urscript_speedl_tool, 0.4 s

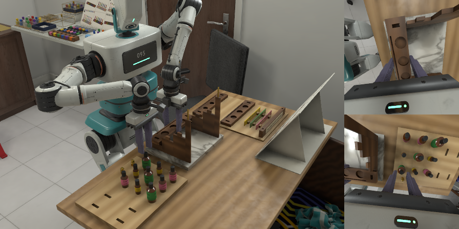R -128 801 1126, 0 100 0, -60 0 -80, 34. L -23 848 1342, 0 100 0, 80 0 -60, 56. Base. Camera 922, -2 51 86, 100 3 0

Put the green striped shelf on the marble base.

speedl(in_tool([0.000, 0.000, 0.000, 0.00, 0.00, 0.00]), a=5) # right
rq_move(186) # right
speedl(in_tool([0.000, -0.001, 0.027, 0.00, 0.00, 0.00]), a=5) # left
rq_move(164) # left
set_base([0.000, 0.000, 0.000])
